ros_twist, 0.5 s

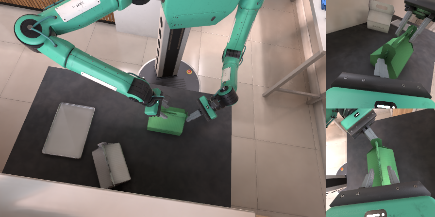R 480 -202 143, 20 55 -81, 94 -35 0, 40. L 521 -93 100, 22 -84 -50, -97 -25 0, 0. Base. Camera 767 -351 961, -34 16 -93, 20 97 9

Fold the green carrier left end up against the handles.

right_twist: {linear: {x: -0.004, y: -0.014, z: 0.027}, angular: {x: 0.00, y: 0.00, z: 0.00}}
right_gripper: {position: 0.045}
left_twist: {linear: {x: -0.006, y: 0.029, z: 0.016}, angular: {x: 0.00, y: 0.00, z: 0.00}}
left_gripper: {position: 0.000}
cmd_vel: {linear: {x: 0.000, y: 0.000}, angular: {z: 0.000}}
